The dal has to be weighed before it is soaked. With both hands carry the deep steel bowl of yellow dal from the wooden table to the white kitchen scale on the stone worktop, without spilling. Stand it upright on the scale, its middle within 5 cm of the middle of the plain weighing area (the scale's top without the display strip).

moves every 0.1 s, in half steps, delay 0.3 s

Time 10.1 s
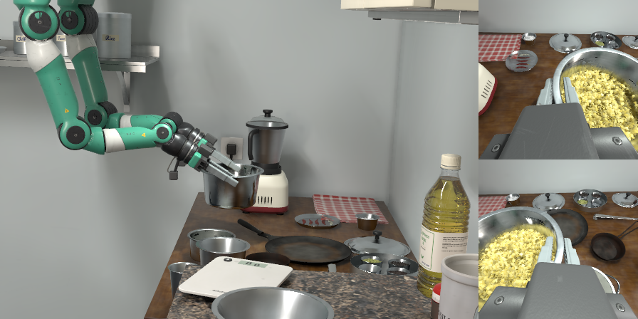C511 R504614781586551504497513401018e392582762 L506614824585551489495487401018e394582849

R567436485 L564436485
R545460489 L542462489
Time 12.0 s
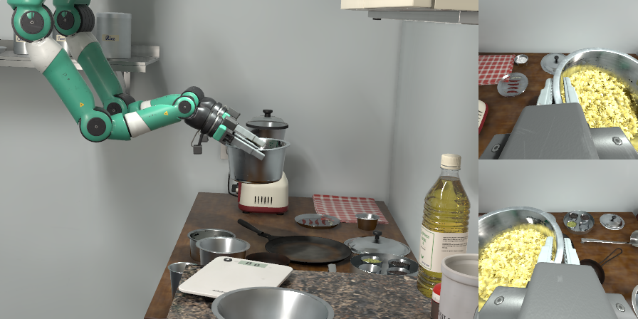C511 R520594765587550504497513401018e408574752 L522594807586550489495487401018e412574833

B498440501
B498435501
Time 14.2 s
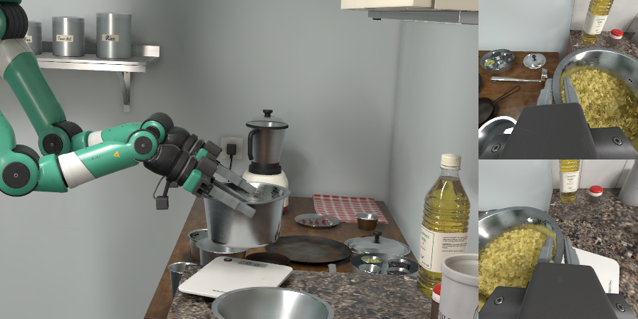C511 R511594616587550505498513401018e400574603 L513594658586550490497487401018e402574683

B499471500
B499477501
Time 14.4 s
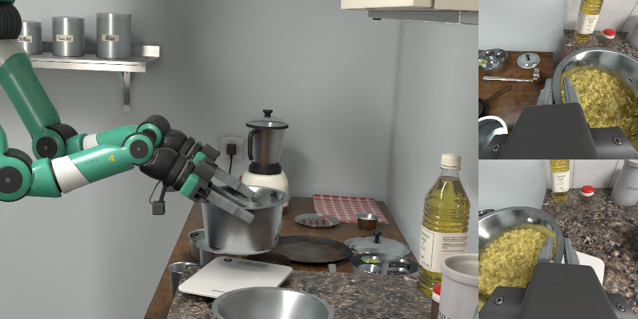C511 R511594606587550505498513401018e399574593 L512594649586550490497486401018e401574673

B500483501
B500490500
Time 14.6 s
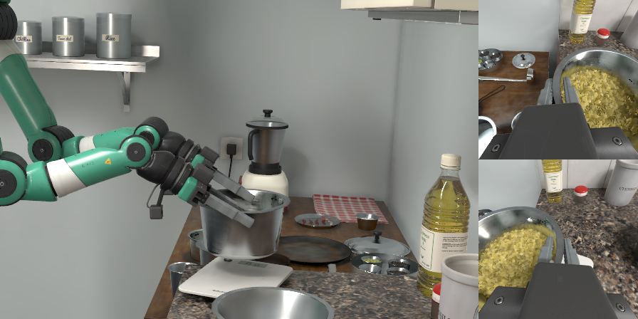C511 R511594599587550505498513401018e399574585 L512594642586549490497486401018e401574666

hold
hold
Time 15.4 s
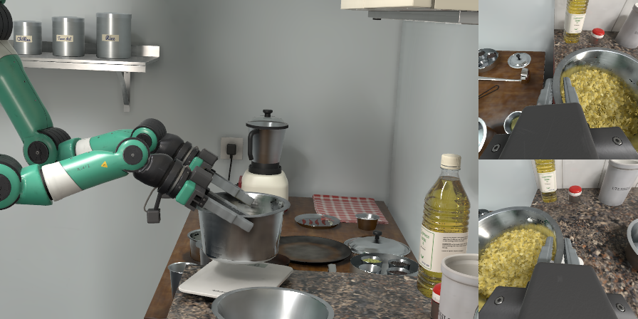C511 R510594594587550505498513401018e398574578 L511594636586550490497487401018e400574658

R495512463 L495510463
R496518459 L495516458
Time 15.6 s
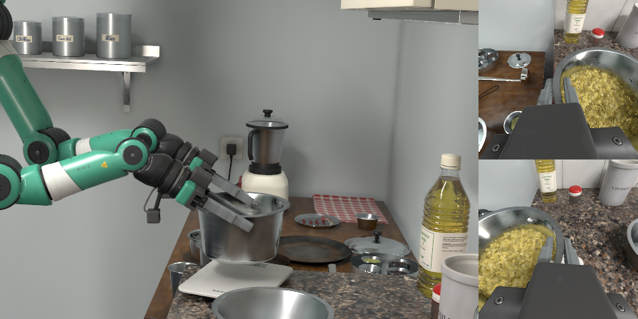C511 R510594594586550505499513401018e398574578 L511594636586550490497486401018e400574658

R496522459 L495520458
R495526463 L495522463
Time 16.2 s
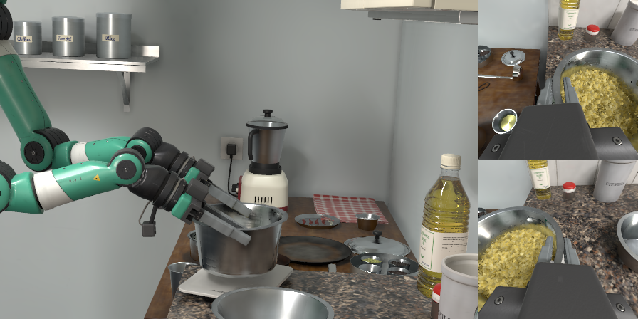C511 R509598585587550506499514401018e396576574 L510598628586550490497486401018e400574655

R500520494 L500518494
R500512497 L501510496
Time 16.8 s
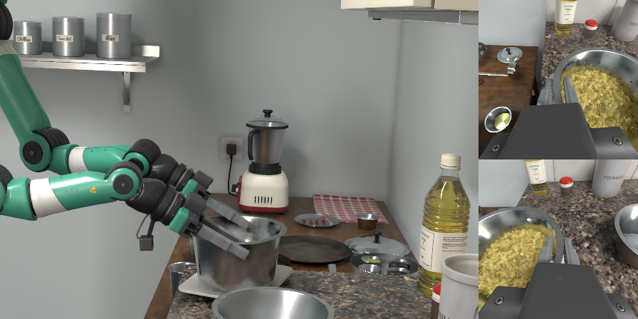C511 R508603583587550506499514401018e395577573 L509603625586549490497486401018e400574654

R500504500
hold
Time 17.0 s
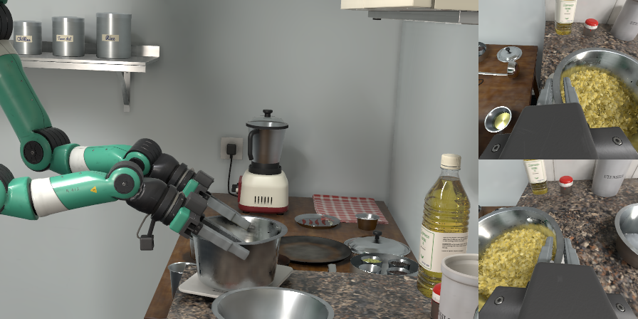C511 R509603583586550506499514401018e395576573 L510603625586550490497486401017e400573654

hold
R500506500497500497529 L500504500501500499529
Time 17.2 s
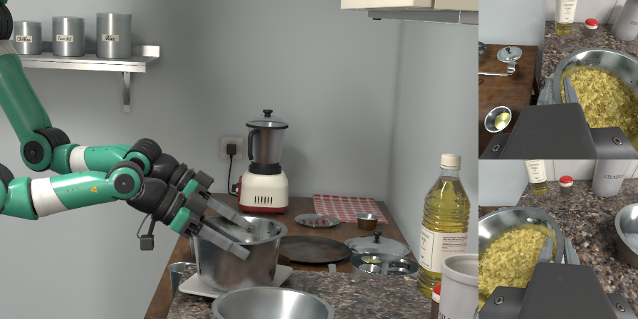C511 R509603583586550506499514401018e395576573 L510603625586550490497486401017e400573654

hold
hold
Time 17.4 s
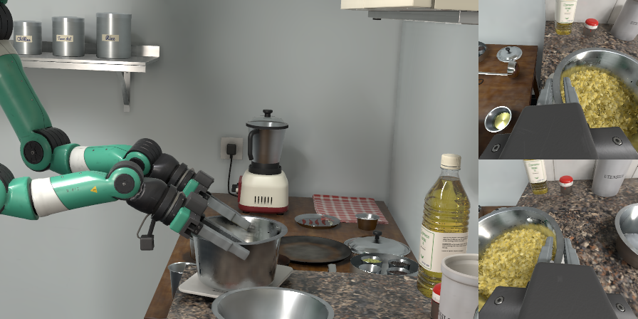C511 R509604583586550506499514401018e395576573 L510603625586550490497486401017e400573654

hold
hold
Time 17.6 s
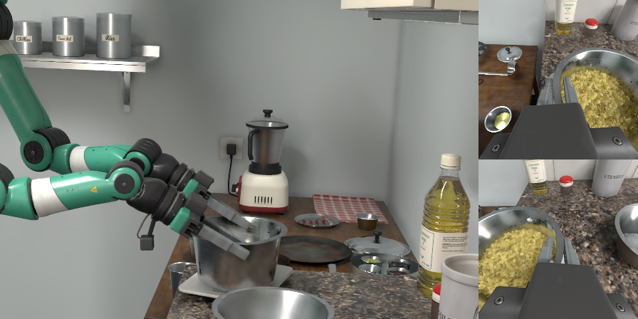C511 R509604583586550506499514401018e395576573 L510603625586550490497486401018e400573654

hold
R500494500 L499496501501500499500
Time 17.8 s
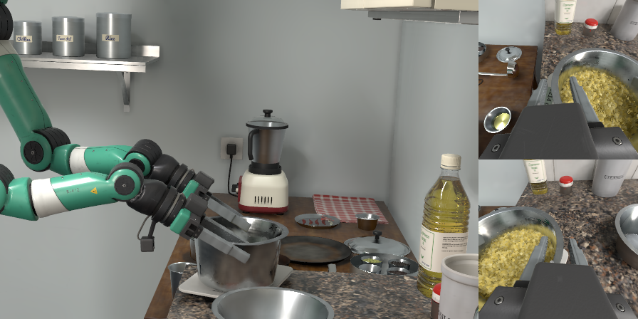C511 R509604583586550506499513401043e395576573 L510604625586550490497486401045e400573654

R500482500500500497500 L497484500501500496500
R494460500500500492500 L494462500500500492500
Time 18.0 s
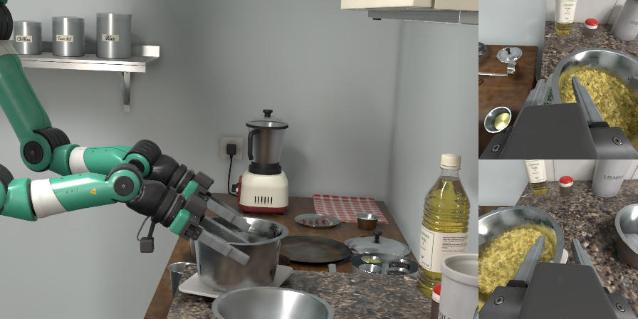C511 R509604583587550505499513401047e395577573 L510604625586550490497486401046e400573654

R487434499499500486500 L486434501499500486500
R469412499500502479500 L469410502499500480500
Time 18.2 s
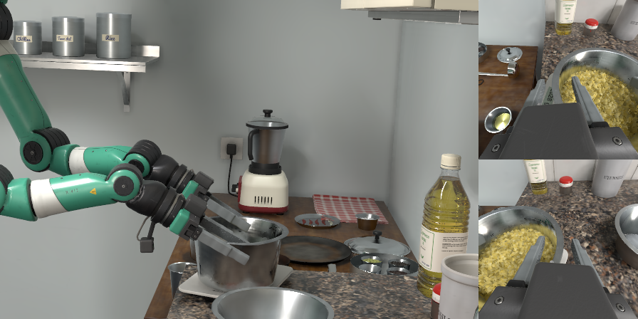C511 R509604583587550505499513401047e394577573 L510603625586549490497487401046e400574654

R448396499501502474500 L448394502499500475500
R425398500501500472500 L425398503500500470500
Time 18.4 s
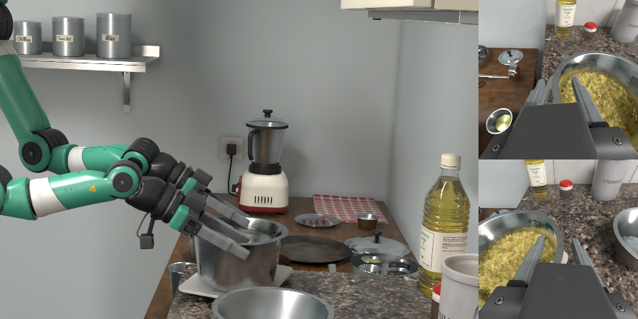C511 R508601583588548505499513401047e394577573 L509600625587547490496487401046e399574654

R406410500500500470500 L407410505500498470500
R407432502499500475500 L407432505500498473500
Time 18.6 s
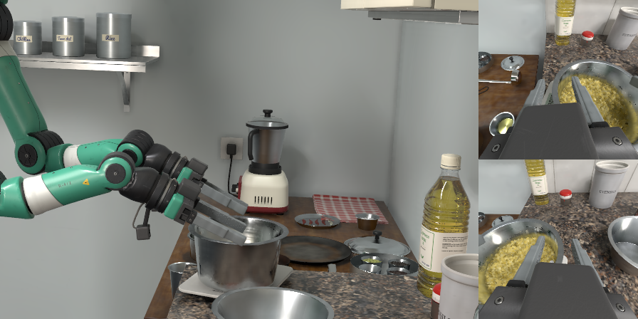C511 R507595583590544505500513401047e392578573 L508595625589544490496487401046e397575654

R421454502500500479500 L421454504499498477500
R448472502499500486500 L446474503
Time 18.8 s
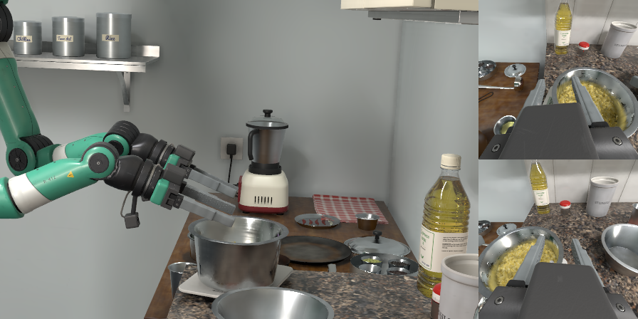C511 R500585582593535505500513401047e386580572 L501585625593535490494487401046e392578656

R473486500 L472488502500500492500
hold
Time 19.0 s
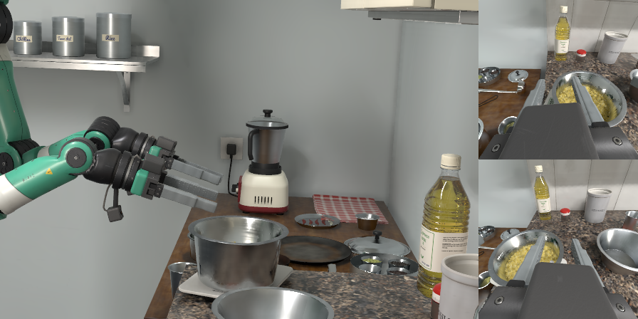C511 R492580583596529505501513401047e378583572 L493579626595529490494487401046e385581658

hold
hold
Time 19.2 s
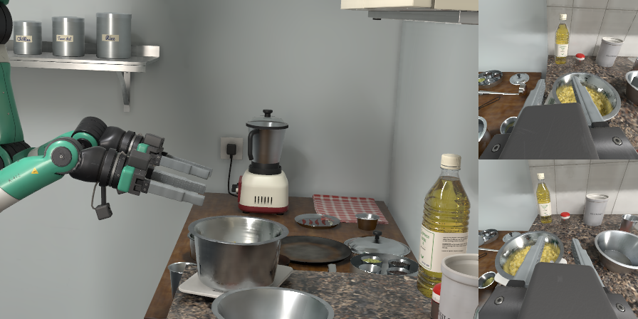C511 R488578583597525505502513401047e373584571 L488577626596525491494487401046e380582659

hold
hold
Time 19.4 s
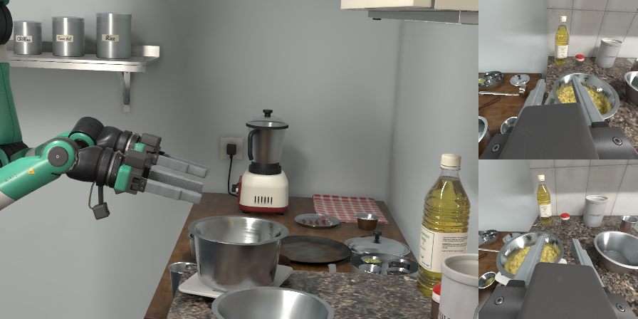C511 R487577583597524505502513401047e371584571 L488577626597524491493487401046e378583660

hold
hold
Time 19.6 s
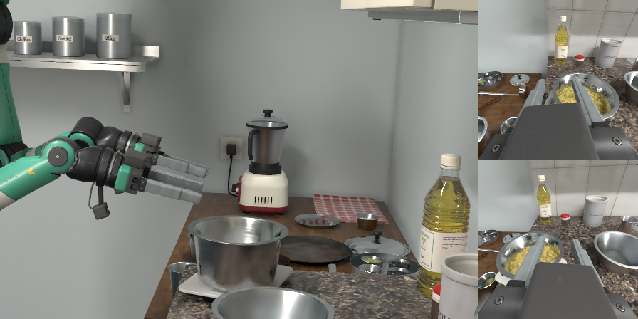C511 R487577583597524505502513401047e371584571 L488577626597524490493487401046e378583660

hold
hold
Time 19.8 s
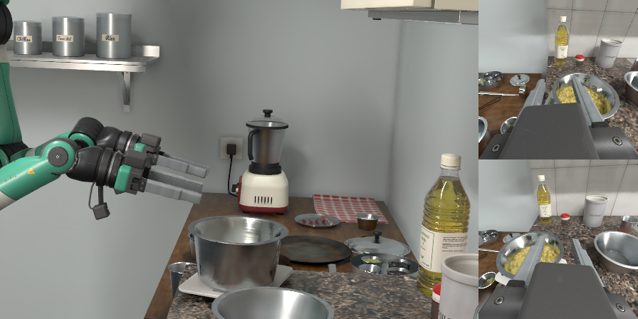C511 R487577583597524505502512401047e371584571 L488577626597524490493487401046e378583660

hold
hold
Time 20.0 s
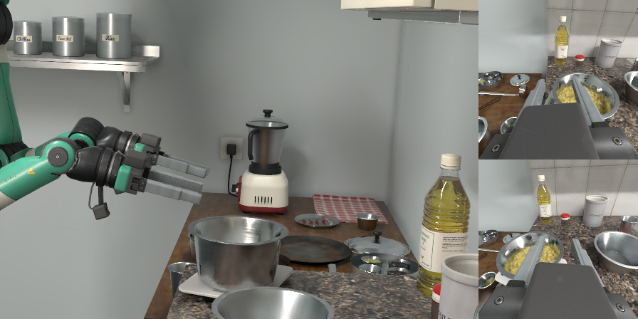C511 R487577583597524505502512401047e371584571 L488577626597524490493487401046e378583660

done
